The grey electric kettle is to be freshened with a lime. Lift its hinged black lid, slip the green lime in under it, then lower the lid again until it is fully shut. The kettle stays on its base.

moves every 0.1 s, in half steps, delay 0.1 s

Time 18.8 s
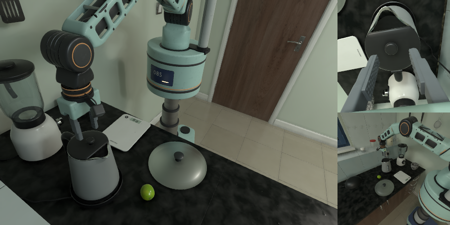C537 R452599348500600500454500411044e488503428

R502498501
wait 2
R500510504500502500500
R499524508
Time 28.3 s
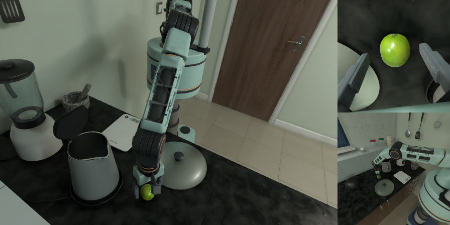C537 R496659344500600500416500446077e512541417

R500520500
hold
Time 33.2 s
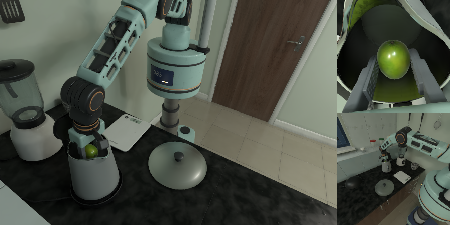C537 R448627352488599507451500413042e490519422

R497534501
R493516501500500500500
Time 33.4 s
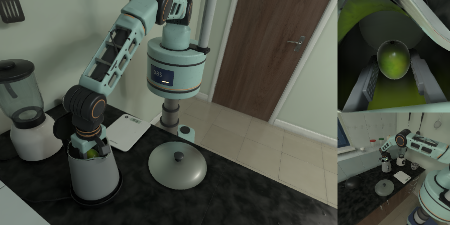C537 R448632353488599507452500412042e490523422

hold
hold
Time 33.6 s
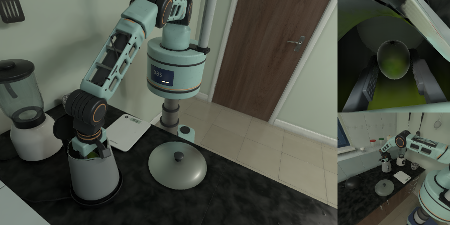C537 R448634353488599507452500412042e490525421

hold
R500500500
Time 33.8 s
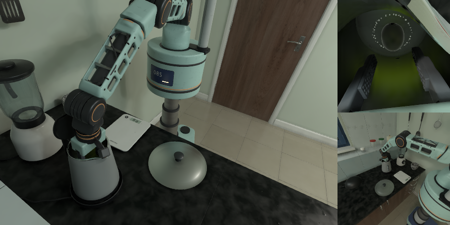C537 R447634353488599507452500412053e489525421

R501500503
hold
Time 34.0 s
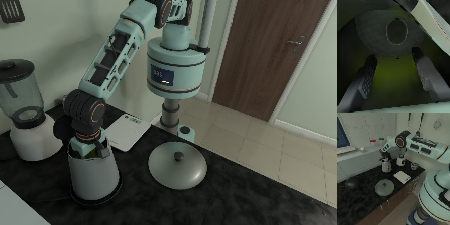C537 R447634353488599507452500413053e489525421

hold
hold
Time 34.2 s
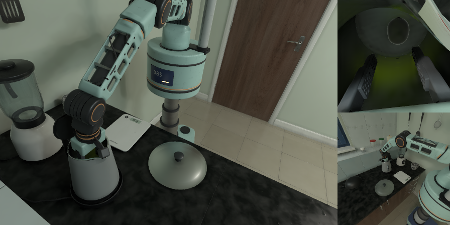C537 R447634353488599507452500413053e489525421

R500498500
hold
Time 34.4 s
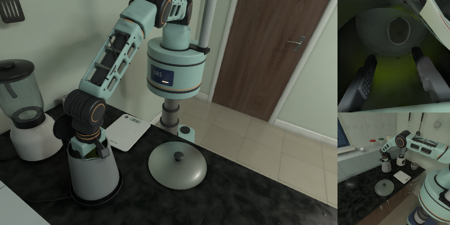C537 R447634353488599507452500413053e489525421

hold
hold
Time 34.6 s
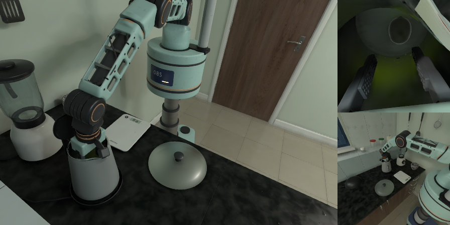C537 R447634353488599507452500412053e489525421

R503482499
R505462498
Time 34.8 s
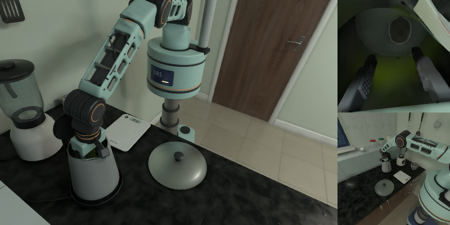C537 R447634353488599507452500412053e489525421

R510426496
R513398494500500500491
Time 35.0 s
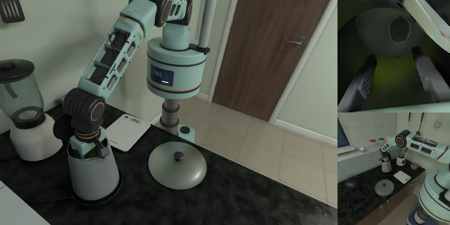C537 R447632353488599507452500412053e489523421

R516374491
R516362493
